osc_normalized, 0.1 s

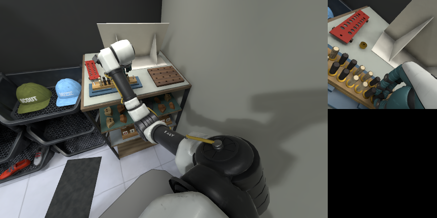R 626 -313 72, 5 -4 -100, 92 -38 6, 4, tips 15 37 125, 24 54 126, 6 56 125, -10 42 59, -21 41 54. Base. Head -46 45. Camera 110 -62 456, 40 -51 -76, -71 -70 9

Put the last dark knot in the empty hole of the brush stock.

[0.000, 0.000, 0.000, 0.000, 0.000, 0.000, 0.85, 0.000, -0.017, 0.000, 0.001, 0.016, 0.000, 0.000, 0.016, 0.000, 0.000, 0.000, 0.000, 0.000, 0.000, 0.000, 0.000, 0.000, 0.000, 0.000, 0.000]
